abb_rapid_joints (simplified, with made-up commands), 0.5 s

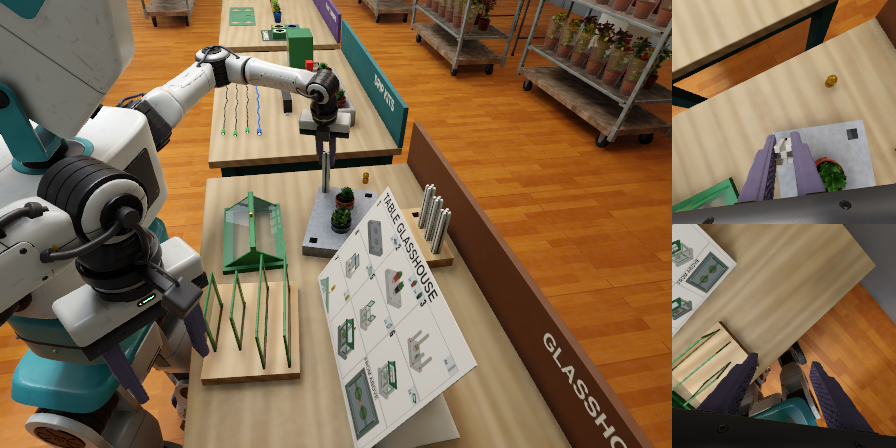R joints 146 53 -110 125 130 -94 101, 301 -209 302, 0 0 -100, -57 -82 0, 72. L joints 125 85 -124 104 -103 96 -72, 384 548 140, 0 30 -95, 100 0 0, 19. Torso joints 391. Base. Camera 522 -442 768, -8 75 -66, 99 13 3
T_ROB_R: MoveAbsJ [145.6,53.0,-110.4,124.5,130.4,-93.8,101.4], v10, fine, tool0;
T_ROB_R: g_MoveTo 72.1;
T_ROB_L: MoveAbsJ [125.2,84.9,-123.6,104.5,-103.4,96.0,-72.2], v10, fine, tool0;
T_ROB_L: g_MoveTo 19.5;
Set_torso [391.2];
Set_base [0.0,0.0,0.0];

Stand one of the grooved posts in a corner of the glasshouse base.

T_ROB_L: MoveAbsJ [124.5,84.9,-123.9,104.5,-103.7,95.2,-72.0], v20, fine, tool0;
T_ROB_L: g_MoveTo 35.5;
